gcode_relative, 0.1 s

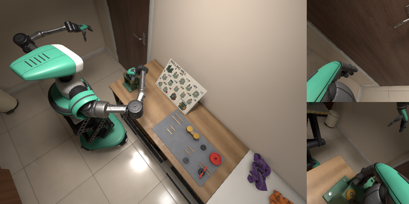R 436 -93 170, 0 2 -100, -29 96 2, 31, tips 15 24 124, 24 70 126, 6 70 125, -10 40 66, -21 39 59. L 384 485 258, 18 11 -98, -85 -48 -21, 96, tips 15 12 123, 21 -106 124, 4 -106 125, -13 -107 122, -28 -104 102. Base. Camera 41 -734 1187, 35 31 -88, 76 -64 7

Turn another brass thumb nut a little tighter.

T1 G91 G1 X-0.2 Y-0.4 Z-0.9 A0.0 B0.0 C0.0 S31.1
